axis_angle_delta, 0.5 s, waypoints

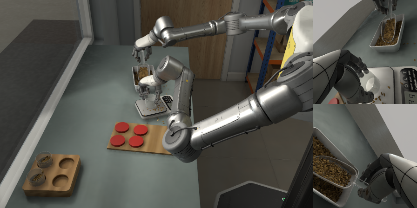R 787 -328 89, 15 -27 -95, 89 46 1, 15, tips 16 35 134, 25 66 135, 7 66 135, -11 47 60. L 626 -45 66, 0 0 -100, -97 24 0, 46, tips 13 -18 134, 26 -81 136, 7 -80 136, -12 -46 60. Base. Camera 210 951 863, 29 -74 -61, -93 -36 0

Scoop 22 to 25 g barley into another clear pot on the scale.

right position: -0.9 1.8 -1.3; rotation: 0.88 0.48 0.01 16.0; gripper: 0.0; thumb: -0.2 2.4 -0.9; index: -0.2 -1.3 -0.5; middle: -0.1 -1.0 -0.5; ring: 0.0 -0.1 0.0
left position: 0.0 0.0 -0.1; gripper: 3.1; thumb: 0.0 -1.4 -0.2; index: -0.1 0.7 -0.1; middle: 0.1 0.7 -0.2
base: 0.0 0.0 0.0
